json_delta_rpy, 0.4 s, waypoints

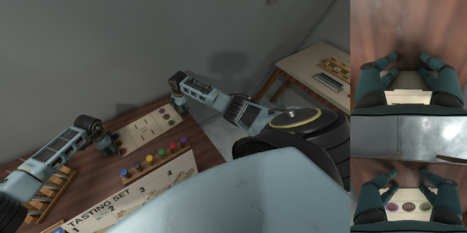R 512 -324 796, 0 -7 -100, -100 -4 0, 45, tips 19 -30 131, 19 31 131, -19 31 131, -19 -31 131. L 496 99 795, 0 4 -100, 100 4 0, 45, tips 18 30 131, 19 -30 132, -19 -31 131, -19 30 131. Base. Camera 111 -37 1473, 46 -29 -84, -54 -84 0

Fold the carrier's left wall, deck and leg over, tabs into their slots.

{"right": {"position": {"x": 0.8, "y": 2.8, "z": -0.8}, "rotation": {"roll": 0.3, "pitch": 0.0, "yaw": 0.1}, "thumb": {"thumb_x": 0.0, "thumb_y": 0.3, "thumb_z": -0.7}, "index": {"index_x": 0.0, "index_y": 0.3, "index_z": -0.3}, "middle": {"middle_x": 0.0, "middle_y": -0.5, "middle_z": -0.7}, "ring": {"ring_x": 0.0, "ring_y": 0.8, "ring_z": 0.0}}, "left": {"position": {"x": 0.0, "y": -12.8, "z": -2.6}, "rotation": {"roll": -0.2, "pitch": 0.0, "yaw": -0.2}, "grip": 0.41, "thumb": {"thumb_x": -0.3, "thumb_y": 0.4, "thumb_z": 0.0}, "index": {"index_x": 0.0, "index_y": -0.3, "index_z": 0.0}, "middle": {"middle_x": 0.0, "middle_y": 0.4, "middle_z": 0.4}, "ring": {"ring_x": 0.0, "ring_y": 0.3, "ring_z": 0.5}}}
